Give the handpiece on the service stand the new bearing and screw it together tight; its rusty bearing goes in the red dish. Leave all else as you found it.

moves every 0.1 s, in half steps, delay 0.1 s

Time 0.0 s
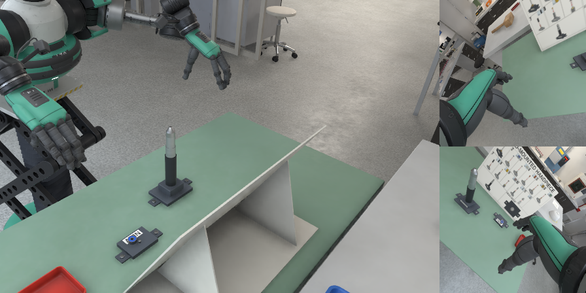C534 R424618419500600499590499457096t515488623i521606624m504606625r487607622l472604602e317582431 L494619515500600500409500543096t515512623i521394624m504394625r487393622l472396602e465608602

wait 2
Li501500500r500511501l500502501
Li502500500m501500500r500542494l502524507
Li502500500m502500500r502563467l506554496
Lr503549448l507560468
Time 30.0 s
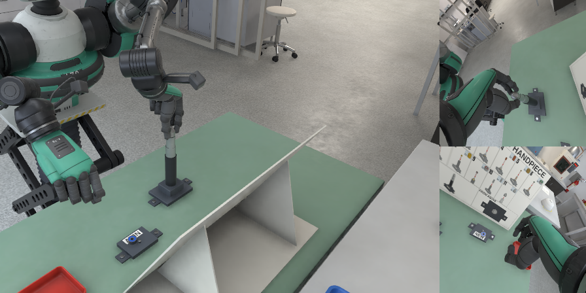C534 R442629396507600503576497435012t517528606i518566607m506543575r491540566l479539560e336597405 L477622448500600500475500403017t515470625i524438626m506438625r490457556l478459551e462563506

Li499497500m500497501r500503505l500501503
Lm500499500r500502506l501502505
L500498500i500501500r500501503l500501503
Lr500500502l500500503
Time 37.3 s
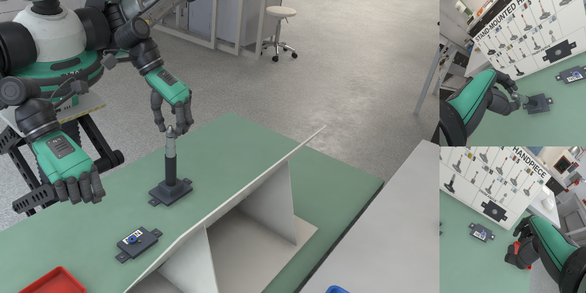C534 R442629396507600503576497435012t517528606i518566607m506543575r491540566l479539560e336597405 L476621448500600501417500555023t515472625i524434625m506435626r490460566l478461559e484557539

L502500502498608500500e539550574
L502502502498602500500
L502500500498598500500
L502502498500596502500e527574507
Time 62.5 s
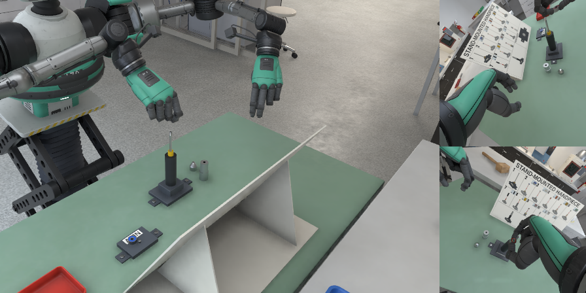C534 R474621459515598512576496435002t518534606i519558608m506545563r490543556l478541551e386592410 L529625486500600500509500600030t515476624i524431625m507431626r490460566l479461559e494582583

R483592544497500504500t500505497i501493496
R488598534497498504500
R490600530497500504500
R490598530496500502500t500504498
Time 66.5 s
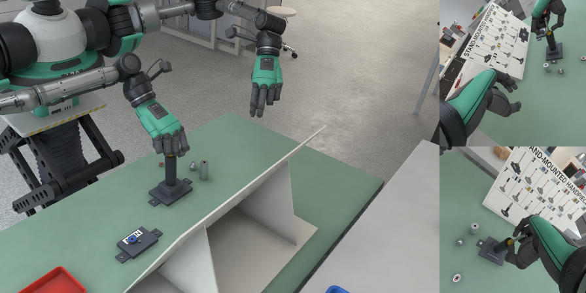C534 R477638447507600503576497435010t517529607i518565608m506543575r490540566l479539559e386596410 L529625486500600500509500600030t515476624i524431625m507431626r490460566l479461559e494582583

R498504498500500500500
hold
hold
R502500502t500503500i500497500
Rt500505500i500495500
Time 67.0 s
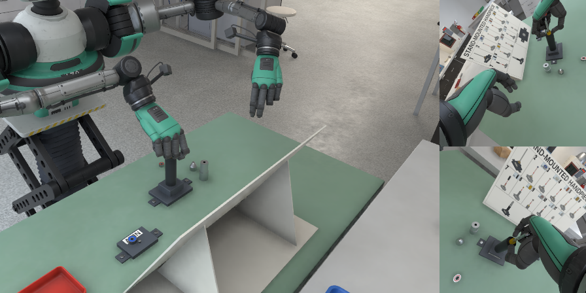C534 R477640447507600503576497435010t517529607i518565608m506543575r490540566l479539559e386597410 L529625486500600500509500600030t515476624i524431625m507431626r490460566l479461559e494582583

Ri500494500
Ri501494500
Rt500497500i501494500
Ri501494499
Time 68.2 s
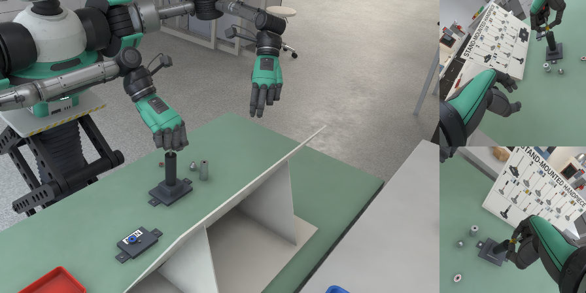C534 R477633447507600503576496435002t518534606i518557608m507543569r490540561l479540555e387594410 L529625486500600500509500600030t515476624i524431625m507431626r490460566l479461559e494582583

R500448500
R500464500m500500497r500501498l500501498
R498482500
hold
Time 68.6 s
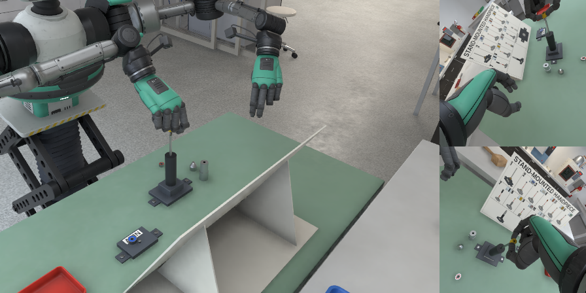C534 R477622447507600503576497435001t517534606i519557608m507543566r490540558l479540553e387589411 L529625486500600500509500600030t515476624i524431625m507431626r490460566l479461559e494582583

R500500500m500501498r500501498l500501499
hold
R498498500
R494486499m500501499r499502499
R484478498
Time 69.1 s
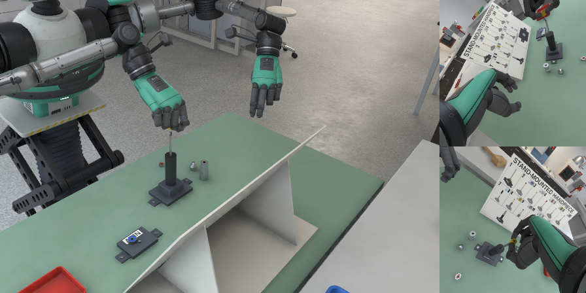C534 R477621447507600503576497435002t517534606i519557608m507544563r490542556l478542551e387589411 L529625486500600500509500600030t515476624i524431625m507431626r490460566l479461559e494582583

R449486492
R418504488
R411536485
R424568487
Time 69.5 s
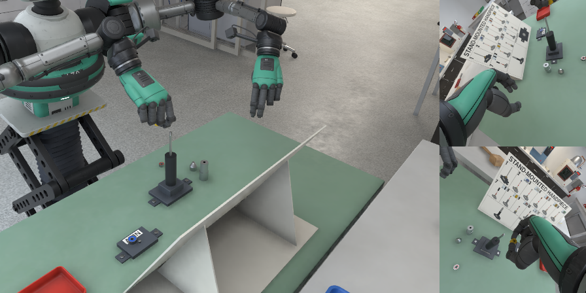C534 R465620446508600503576496435002t517534606i519557608m507545562r490543556l478542551e375590406 L529625486500600500509500600030t515476624i524431625m507431626r490460566l479461559e494582583

R442590491
R455600494
R461602495
R461602495
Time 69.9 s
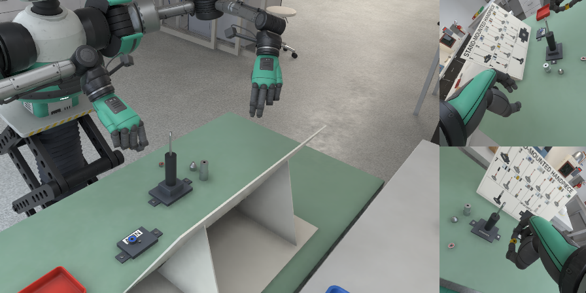C534 R453639444507600503576496435002t517534606i519557608m507545562r490543556l478542551e364599403 L529625486500600500509500600030t515476624i524431625m507431626r490460566l479461559e494582583

R463600495
R465596494
R473578497
R484556500
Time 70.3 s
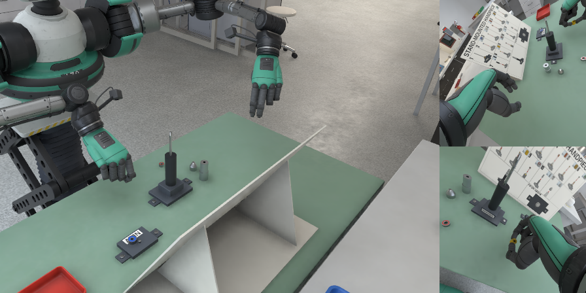C534 R447658443507600503576496435002t517534606i519557608m507545562r490543556l478542551e358606403 L529625486500600500509500600030t515476624i524431625m507431626r490460566l479461559e494582583

R492538499
R496528499t500502499i500496498
R498516500t500501499i500498499
R500504500500498500500t500499500i500501500
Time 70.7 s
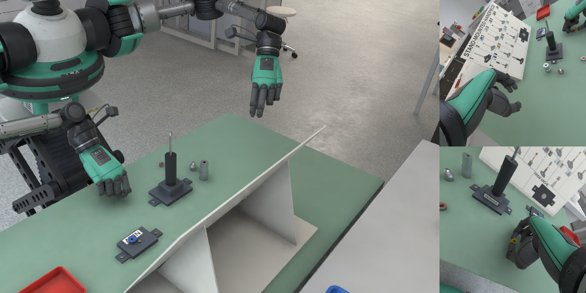C534 R444668443507600503576496435002t517534606i519557608m507545562r490543556l478542551e355610404 L529625486500600500509500600030t515476624i524431625m507431626r490460566l479461559e494582583

R502500500t500498500
Rt500497500i500502500
Rt500497500i500503500
Rt500494502i500507500m500499502r500499501l500499501
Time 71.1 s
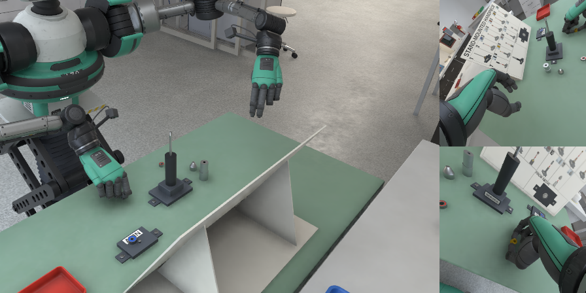C534 R444669443507600503577496436005t517532606i519558608m507545562r490543556l478542551e355610404 L529625486500600500509500600030t515476624i524431625m507431626r490460566l479461559e494582583

Rt500495501i499508500m500499506r500499502l500500503
Rt500496500i499504499r500498506l501498505
R498498500t500497500i499501500m500500506r500499504l501499503 L498498498t500502500i500497500m500497500
R498486500m500500506r501497504l501498504 L487496490t500503500
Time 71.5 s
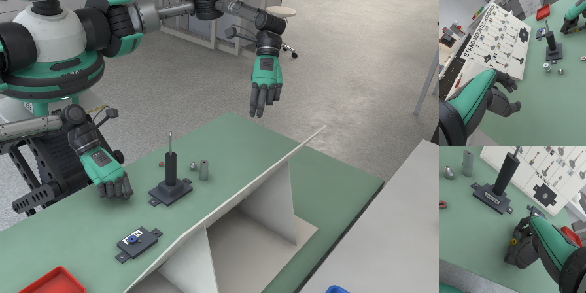C534 R444668443507600503577496436013t518527606i518566608m507544567r490542559l478541554e355610404 L529625486500600500509500600030t515476624i524431625m507431626r490460566l479461559e494582583

R499468494t499500500i500499500m500499505r500498504 L469492478500502500500
R501454472t500503500 L445486461500504500500e500482486
R497446446t500504500r500500502l500500502 L425482445500504500500e501476478
R497440426r500501501 L413480436500504500500e503476471
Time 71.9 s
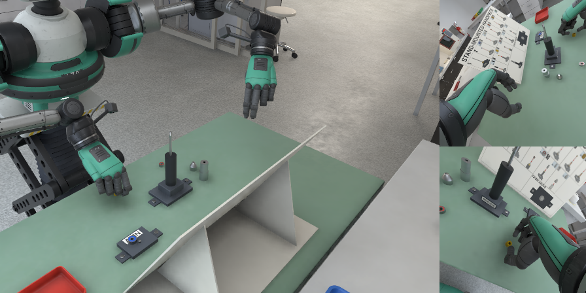C534 R444661439507600503577496436012t517527607i518565608m507543574r490539564l479539558e350606403 L521623480500600500511500599036t515479624i524428625m507428626r490460566l479461559e494579580

R498436416r500501501 L409480433500504502500e504476463
R497436414500502500500r500501501 L409478433500504502500e503472455
R497438414m500500501 L411482434500504500500e500470452
R499436413 L411478434498504500500e498470450
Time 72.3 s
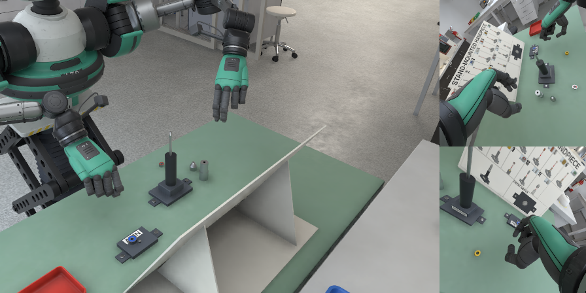C534 R443648421507600503576496435009t517530607i518565608m507543574r490540566l478539559e340599404 L501619466500600501514499599036t515479624i524428625m507428626r490460566l479461559e495573571

R497438414 L409480435498504500500e495468442
R498438416 L413480436500504500500e493470440
R498442422 L420486441500504500500e491474443
R499456440 L445502461498504500500e493484461
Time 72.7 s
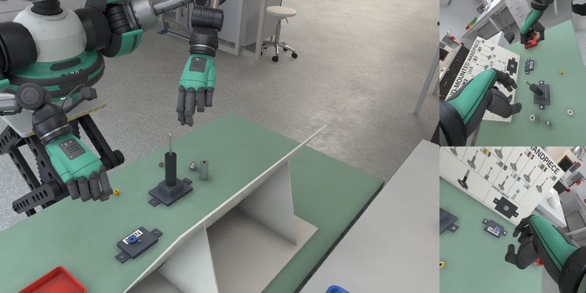C534 R443636405507600503576497435009t517530607i518565608m507543574r490540566l478539560e336596405 L485615454500600501517499599036t515479624i524428625m507428626r490460566l479461559e494568561

R499472462 L471516481
R500486484 L491514495
hold
hold
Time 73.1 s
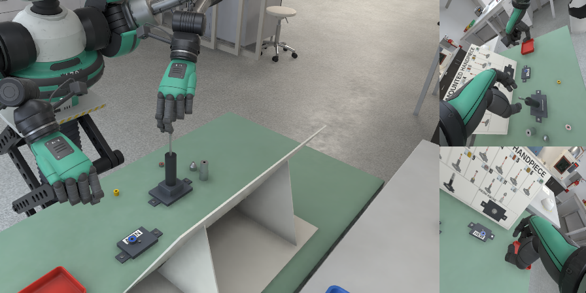C534 R442630396507600503576497436009t517530607i518565608m507543574r490540566l478539560e335595405 L477617449500600500518500598036t515479624i524428625m507428626r490460566l479461559e493566556

hold
L500514500500534500500
L500530500500568500500
L502538500500582500500e517562462
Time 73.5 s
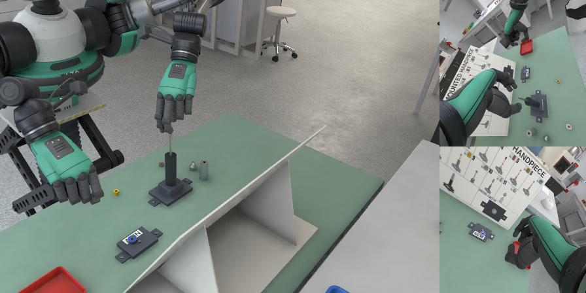C534 R442630396507600503576496435009t517530607i518565608m507543574r490540566l478539560e335594405 L476618449501600500527500596036t515479624i524428625m507428626r490460566l479461559e494569555

L502536500500582500500e508550449
L500534500500584498500e501544439
L498534500500584498500
L498534500500584498500
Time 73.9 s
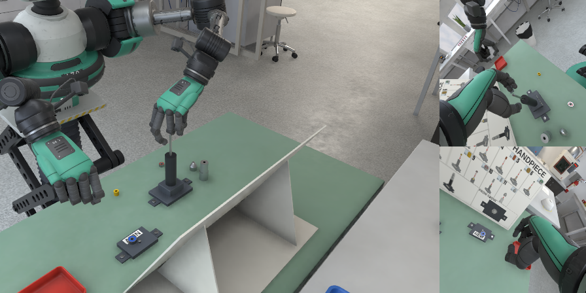C534 R442630396507600503576496435009t517530607i518565608m507543574r490540566l478539560e335595405 L477626449500600500578500563036t515479624i524428625m507428626r490460566l479461559e496581544

L500536500500582500500
L500536498500582500500e470522419
L500536500500584498500t500496500i500503500m500503500e462512420
L500534500500584496500t500494500i500505500m500506500
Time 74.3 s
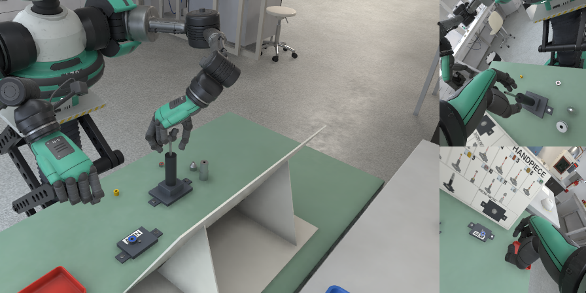C534 R442630396507600503576496435009t517530607i518565608m507543574r490540566l478539560e335595405 L477634449499600500600501499036t515479624i524428625m507428626r490460566l479461559e489589524

L498530500500578498500t500494500i500505500
L498520500502548498500t500495500i500505500m500506500
L500506500502518498500t500500499i500505500m500506500
Lt500500499i500505500m500506500
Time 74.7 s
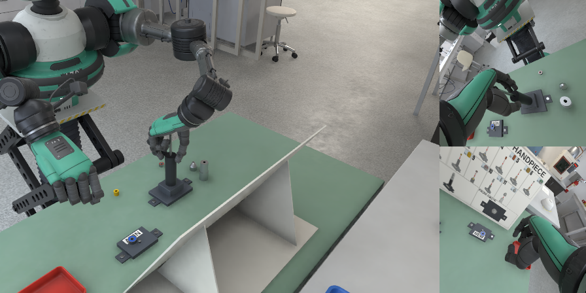C534 R442630396507600503576496435009t517530607i518565608m507543574r490540566l478539560e335594405 L476639448499600500590501457025t515474625i524434625m507434626r490460566l479461559e483591515

L500500502t500499500i499501500m500501500
Lt501482496i498506498m499507497r500500499l500500499
Lt503467488i498513495m499514493r500500497l500500497
Lt505458480i497519492m499519489l501500497
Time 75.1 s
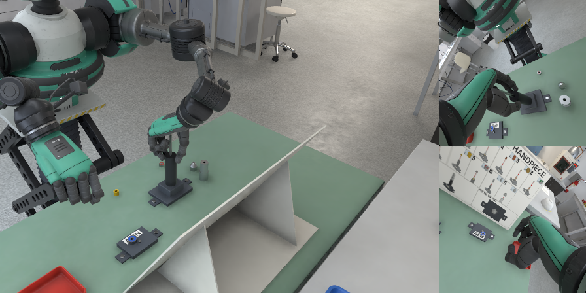C534 R442630396507600503576496435009t517530607i518565608m507543574r490540566l478539560e335594405 L477640449500600500589500455021t515473624i523437625m506438626r490460565l479461559e483591514

Lt505460481i497519492m499519490r500500497
Lt505460481i497520492m498520489r500500497l501499498
Ll500500498
L500498500500498500500m501519490r500500497l500500498
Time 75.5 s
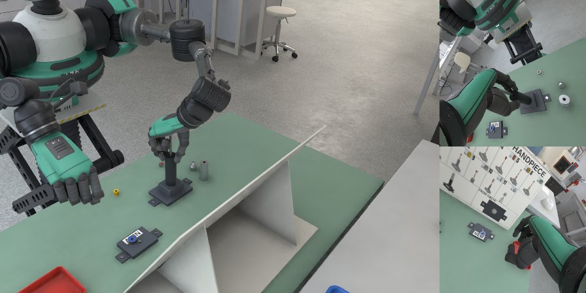C534 R442630396507600503576496435009t517530607i518565608m507543574r490540566l478539560e335594405 L477640449500600500590500455019t514471624i523437625m504438625r490460562l479460556e483591514

L498498502500484500500i496521492m504515493l500500498
L500498504500468500500r500499497l500499498
L501500506500460500500e527496537
L500500502500460500500
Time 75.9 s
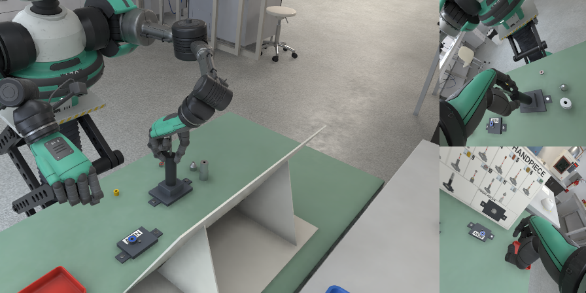C534 R442630395507600503576496435009t517530607i518565608m507543574r490540566l478539560e335595405 L477639448500600500595500470018t512471624i523437625m503440625r490459558l479460553e486591519

L500500500500460500500t509461481m502517491r500499498l500499498
L500500500500454500500
L500498502500426500500e536490576
L502498502500396500500t514462482i498522491r499499499
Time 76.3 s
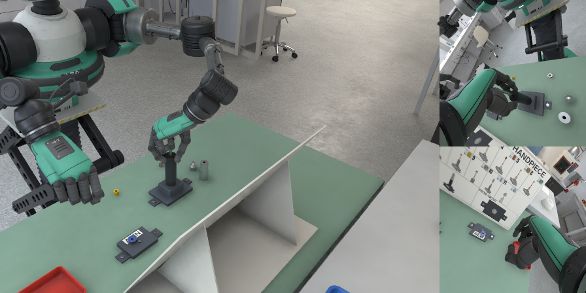C534 R442630395507600503576496435009t517530607i518565608m507543574r490540566l478539560e335595405 L477640448500600501600500503016t507469623i523437625m503440624r490458556l478459551e492590529

L502498504498380500500e534472615
L501496506498386500500t518465483i496523490
L497494508498428502500t518467484i493524489m502512494r500499500
Lt515470485i495520492m502511494
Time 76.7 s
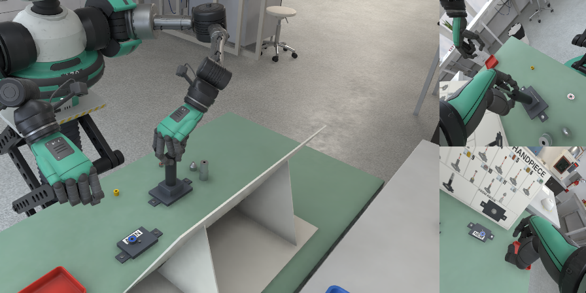C534 R442630395507600503576497435009t517530607i518565608m507543574r490540566l478539560e335594405 L477640448500600500572499569006t504462621i526437625m503445622r490458556l478458551e497586545

L491494509500496500500t515469485i499524491m501513494
hold
L488496514i497524491m499512494
L490498513t513475487m499513493
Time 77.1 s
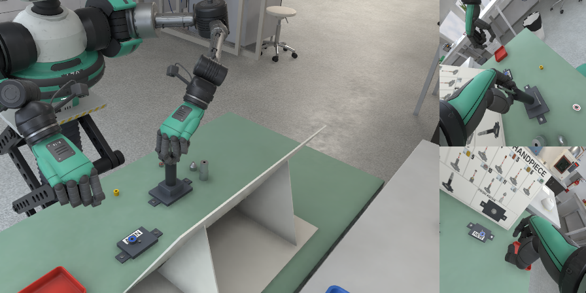C534 R443630395507600503576497435009t517530607i518565608m507543574r490540566l478539560e335594405 L478640447499600499563501578000t506455619i523437626m506448622r490457556l478458551e497585548

L499498504502502500500t512485494i498516494m499506496r500501502l500501501
L505500495t510507502i499501498m500492500r500501504l501501503
L506500497500502500500t507524505i500489499m501480502r500502508l501502507
Lt507527505i500487500m500481502r500501505l500501505
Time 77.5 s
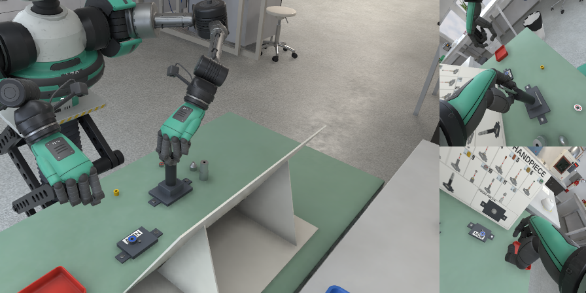C534 R442630395507600503576497435009t517530607i518565608m507543574r490540566l478539560e335594405 L479640446499600500562501578000t508455619i524438625m506445623r490458558l478459552e497585547

L500500502t506525504i500489501m499487502
Lt503510501i500496501r500500502l500500502
Lt500501500l501501502
Lt499497500i500501500r500500502l501500502
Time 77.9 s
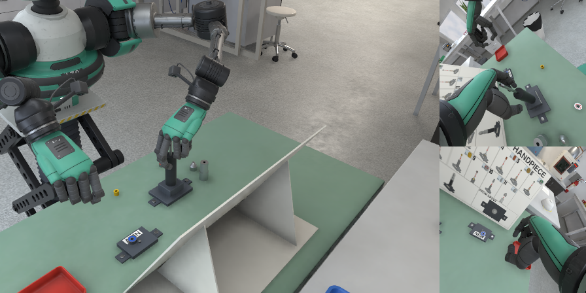C534 R442630396507600503576496435009t517530607i518565608m507543574r490540566l478539560e335594405 L479640446499600499563501578043t516484625i524425626m506426625r490459563l478461557e497586546

hold
L498500502r500501501l500500501
L489498511
L482498518502502498500
